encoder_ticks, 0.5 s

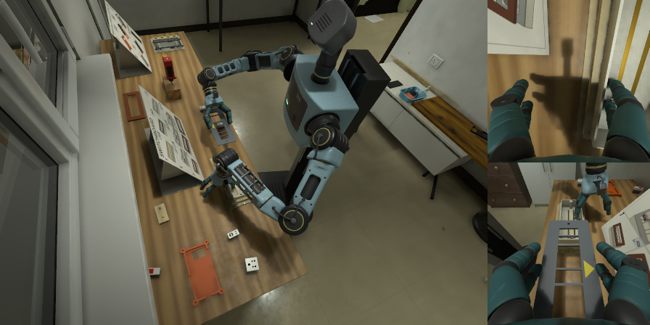R joints 38 52 -44 106 113 -75 21, 405 -91 146, -22 79 -57, 96 26 0, 80, tips 19 -48 131, 19 48 131, -19 50 131, -19 -50 131. L joints 38 50 -54 117 54 -90 71, 432 186 37, 14 -5 -99, -95 -29 -12, 112, tips 19 66 131, 19 -66 131, -19 -66 131, -19 66 131. Torso joints 637. Base. Camera 462 680 933, -15 -56 -81, -99 13 9
2481,2636,1544,3250,3330,1192,2285,80,19,-48,131,19,48,131,-19,50,131,-19,-50,131,2480,2614,1438,3380,2662,1023,2860,112,19,66,131,19,-66,131,-19,-66,131,-19,66,131,637,0,0,2048

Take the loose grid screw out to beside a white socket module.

2482,2636,1544,3250,3330,1191,2285,80,19,-48,132,19,48,131,-19,6,125,-19,-6,125,2483,2593,1437,3374,2647,1009,2908,112,19,66,131,19,-66,131,-19,-65,131,-19,64,132,637,0,0,2048
